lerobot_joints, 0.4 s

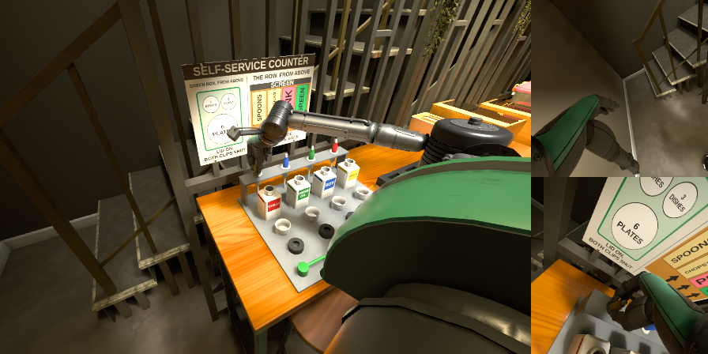R joints 43 82 -46 103 56 -61 48, 493 -455 132, 0 -1 -100, 93 -38 0, 10, tips 16 34 124, 24 59 126, 7 59 125, -10 41 57, -21 40 51. L joints 22 117 25 99 117 -93 20, 326 375 537, 0 0 -100, -100 0 0, 96, tips 15 12 123, 21 -106 124, 4 -106 125, -13 -107 122, -28 -104 102. Torso joints 400. Base. Head -45 36. Camera 67 -62 524, 57 -57 -59, -71 -71 1
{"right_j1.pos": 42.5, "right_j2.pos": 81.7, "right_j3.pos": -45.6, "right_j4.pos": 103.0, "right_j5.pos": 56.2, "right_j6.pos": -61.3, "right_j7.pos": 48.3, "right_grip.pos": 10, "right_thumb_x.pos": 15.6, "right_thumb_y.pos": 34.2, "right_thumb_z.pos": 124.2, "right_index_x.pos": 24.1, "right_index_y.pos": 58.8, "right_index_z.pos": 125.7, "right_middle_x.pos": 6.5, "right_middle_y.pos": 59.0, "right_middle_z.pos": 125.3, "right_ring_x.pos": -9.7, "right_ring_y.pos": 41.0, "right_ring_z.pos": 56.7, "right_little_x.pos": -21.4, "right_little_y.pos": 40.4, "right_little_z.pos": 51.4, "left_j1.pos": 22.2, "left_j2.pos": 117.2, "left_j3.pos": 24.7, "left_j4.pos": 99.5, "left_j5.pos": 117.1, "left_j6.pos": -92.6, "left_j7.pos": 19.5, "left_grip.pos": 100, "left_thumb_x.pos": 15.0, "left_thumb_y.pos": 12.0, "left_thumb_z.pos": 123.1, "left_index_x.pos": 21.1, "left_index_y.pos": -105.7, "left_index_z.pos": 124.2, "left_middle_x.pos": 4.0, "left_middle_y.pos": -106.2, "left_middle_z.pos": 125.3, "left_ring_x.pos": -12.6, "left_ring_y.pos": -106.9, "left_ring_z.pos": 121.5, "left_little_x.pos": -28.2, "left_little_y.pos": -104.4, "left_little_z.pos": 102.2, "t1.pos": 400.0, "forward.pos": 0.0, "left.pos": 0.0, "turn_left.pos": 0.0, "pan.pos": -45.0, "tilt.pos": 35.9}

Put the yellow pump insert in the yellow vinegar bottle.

{"right_j1.pos": 47.9, "right_j2.pos": 81.7, "right_j3.pos": -41.2, "right_j4.pos": 103.6, "right_j5.pos": 60.8, "right_j6.pos": -69.9, "right_j7.pos": 44.0, "right_grip.pos": 0, "right_thumb_x.pos": 16.4, "right_thumb_y.pos": 46.2, "right_thumb_z.pos": 120.2, "right_index_x.pos": 22.8, "right_index_y.pos": 53.2, "right_index_z.pos": 123.7, "right_middle_x.pos": 6.1, "right_middle_y.pos": 52.0, "right_middle_z.pos": 122.4, "right_ring_x.pos": -10.1, "right_ring_y.pos": 43.3, "right_ring_z.pos": 55.3, "right_little_x.pos": -21.6, "right_little_y.pos": 41.8, "right_little_z.pos": 51.1, "left_j1.pos": 22.2, "left_j2.pos": 117.2, "left_j3.pos": 24.7, "left_j4.pos": 99.5, "left_j5.pos": 117.1, "left_j6.pos": -92.6, "left_j7.pos": 19.5, "left_grip.pos": 100, "left_thumb_x.pos": 15.0, "left_thumb_y.pos": 12.0, "left_thumb_z.pos": 123.1, "left_index_x.pos": 21.1, "left_index_y.pos": -105.7, "left_index_z.pos": 124.2, "left_middle_x.pos": 4.0, "left_middle_y.pos": -106.2, "left_middle_z.pos": 125.3, "left_ring_x.pos": -12.6, "left_ring_y.pos": -106.9, "left_ring_z.pos": 121.5, "left_little_x.pos": -28.2, "left_little_y.pos": -104.4, "left_little_z.pos": 102.2, "t1.pos": 400.1, "forward.pos": 0.0, "left.pos": 0.0, "turn_left.pos": 0.0, "pan.pos": -45.0, "tilt.pos": 35.9}
